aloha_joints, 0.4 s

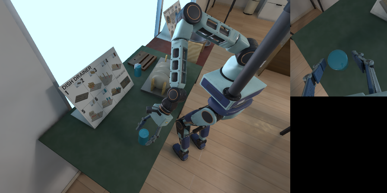R joints -51 64 56 113 57 -40 91, -13 597 70, -3 57 -82, 100 7 1, 84. Torso joints 405. Base. Camera -308 780 796, 55 -33 -77, -46 -89 4
[-0.883, 1.124, 0.970, 1.979, 0.997, -0.704, 1.591, 0.61, 0.405, 0.000, 0.000, 0.000]

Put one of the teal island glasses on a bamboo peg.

[-0.883, 1.126, 0.969, 1.980, 0.994, -0.705, 1.593, 0.32, 0.405, 0.000, 0.000, 0.000]
